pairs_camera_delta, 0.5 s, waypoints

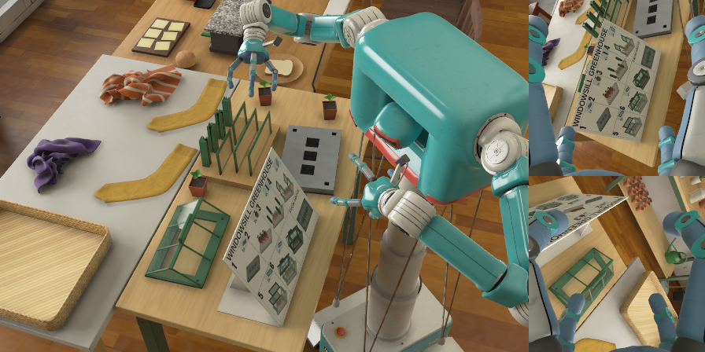R -33 -243 1697, -4 97 -22, -100 -6 -5, 99, tips 0 -57 123, 55 0 123, 0 55 123, -55 0 123. L 219 23 1397, -29 -23 93, 89 -42 17, 126, tips 0 73 123, 73 0 123, 0 -73 123, -73 0 123. Base. Camera 1564, -3 -68 -73

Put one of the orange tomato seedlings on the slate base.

R: position x=+23 y=-22 z=+120 rotation rx=+16.2 ry=+0.7 rz=-0.7 grip=-21 thumb thumb_x=+0 thumb_y=+11 thumb_z=+1 index index_x=-22 index_y=+0 index_z=-2 middle middle_x=+0 middle_y=-22 middle_z=-2 ring ring_x=+22 ring_y=+0 ring_z=-2 | L: position x=+0 y=+0 z=+0 | base forward=+0 left=+0 turn_left=+0.0
